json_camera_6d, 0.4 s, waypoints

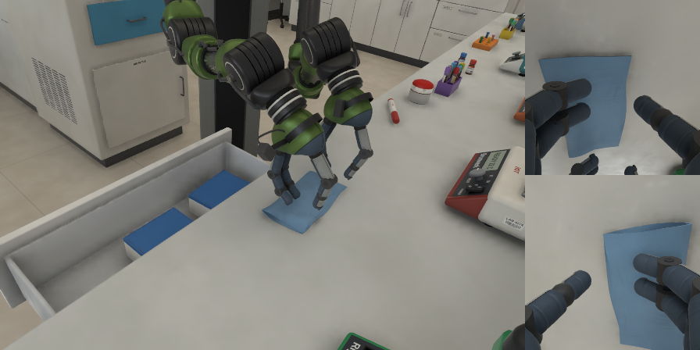R 71 37 623, 14 89 44, -76 -19 62, 36, tips 0 -27 146, 12 26 147, -12 26 147. L 145 -16 711, -12 94 33, 77 29 -57, 36, tips 0 27 146, 12 -26 146, -12 -26 147. Camera 616, 7 -80 -60
{"right": {"position": [0.071, 0.037, 0.623], "rotation": [-0.633, 0.424, -0.648, -0.761, -0.189, 0.621], "gripper": 0.036, "thumb": [0.000, -0.027, 0.146], "index": [0.012, 0.026, 0.147], "middle": [-0.012, 0.026, 0.147]}, "left": {"position": [0.145, -0.016, 0.711], "rotation": [0.629, -0.186, 0.755, 0.769, 0.295, -0.568], "gripper": 0.036, "thumb": [0.000, 0.027, 0.146], "index": [0.012, -0.026, 0.146], "middle": [-0.012, -0.026, 0.147]}}

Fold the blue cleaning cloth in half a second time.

{"right": {"position": [0.077, 0.017, 0.604], "rotation": [-0.633, 0.425, -0.647, -0.753, -0.145, 0.641], "gripper": 0.036, "thumb": [0.000, -0.028, 0.146], "index": [0.012, 0.026, 0.147], "middle": [-0.012, 0.026, 0.147]}, "left": {"position": [0.151, -0.035, 0.691], "rotation": [0.629, -0.185, 0.755, 0.769, 0.295, -0.568], "gripper": 0.036, "thumb": [0.000, 0.028, 0.146], "index": [0.012, -0.026, 0.146], "middle": [-0.012, -0.027, 0.147]}}
